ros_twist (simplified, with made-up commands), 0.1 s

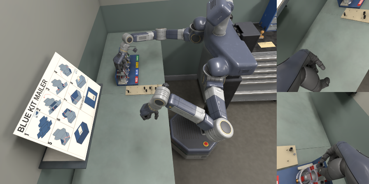R 646 -117 158, 1 1 -100, 68 73 2, 0, tips 12 36 125, 17 58 125, 7 44 74, -10 41 66, -22 40 59. L 419 372 241, -24 11 -96, -88 40 26, 12, tips 15 -27 124, 15 -65 125, 7 -43 74, -10 -40 66, -22 -39 60. Base. Camera 410 880 1074, 8 -64 -77, -100 -2 -9

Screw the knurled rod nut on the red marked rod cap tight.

right_twist: {linear: {x: 0.000, y: 0.000, z: 0.000}, angular: {x: 0.00, y: 0.00, z: 0.00}}
right_gripper: {position: 0.000}
right_thumb: {thumb_x: -0.005, thumb_y: -0.038, thumb_z: 0.009}
right_index: {index_x: -0.013, index_y: 0.039, index_z: 0.009}
right_middle: {middle_x: 0.000, middle_y: 0.000, middle_z: 0.000}
right_ring: {ring_x: 0.000, ring_y: 0.000, ring_z: 0.000}
right_little: {little_x: 0.000, little_y: 0.000, little_z: 0.000}
left_twist: {linear: {x: 0.000, y: 0.000, z: 0.000}, angular: {x: 0.00, y: 0.00, z: 0.00}}
left_gripper: {position: 0.012}
left_thumb: {thumb_x: 0.000, thumb_y: 0.000, thumb_z: 0.000}
left_index: {index_x: 0.000, index_y: 0.000, index_z: 0.000}
left_middle: {middle_x: 0.000, middle_y: 0.000, middle_z: 0.000}
left_ring: {ring_x: 0.000, ring_y: 0.000, ring_z: 0.000}
left_little: {little_x: 0.000, little_y: 0.000, little_z: 0.000}
cmd_vel: {linear: {x: 0.000, y: 0.000}, angular: {z: 0.00}}
